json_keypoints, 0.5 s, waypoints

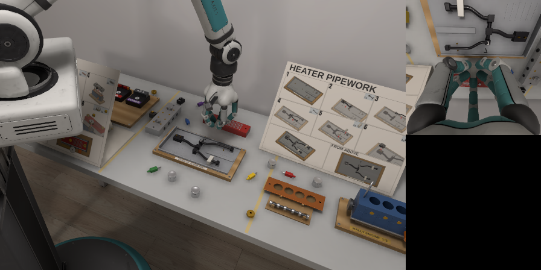R 558 115 96, 0 0 -100, 10 99 0, 21, tips 0 -20 147, 19 -6 147, 9 12 144, -12 17 146, -15 -5 144. Base. Camera 208 -659 733, 28 72 -64, 95 -32 6
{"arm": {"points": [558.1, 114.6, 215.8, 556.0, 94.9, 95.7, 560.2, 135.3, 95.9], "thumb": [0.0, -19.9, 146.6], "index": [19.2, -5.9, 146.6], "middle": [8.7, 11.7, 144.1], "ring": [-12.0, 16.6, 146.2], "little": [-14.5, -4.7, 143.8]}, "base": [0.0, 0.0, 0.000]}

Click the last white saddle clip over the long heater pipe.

{"arm": {"points": [570.4, 68.2, 189.2, 568.4, 54.5, 69.3, 571.3, 80.1, 69.2], "thumb": [0.0, -16.4, 145.0], "index": [11.3, -5.9, 142.6], "middle": [8.6, 12.5, 144.1], "ring": [-9.0, 13.6, 144.3], "little": [-15.3, -4.7, 143.8]}}
